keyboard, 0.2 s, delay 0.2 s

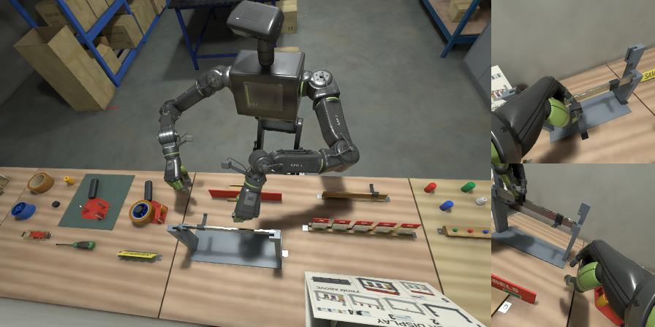R -348 840 465, 29 91 -29, -11 -27 -96, 10, tips 15 29 124, 15 64 126, 6 43 74, -10 40 66, -22 39 60. L -132 773 306, -40 91 2, 9 2 100, 3, tips 15 -34 123, 16 -58 124, 7 -45 63, -10 -42 56, -22 -42 50. Base. Camera 1011, -11 83 55, 99 13 0

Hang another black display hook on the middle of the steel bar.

R> x1 L> a9 r1 s8 x3
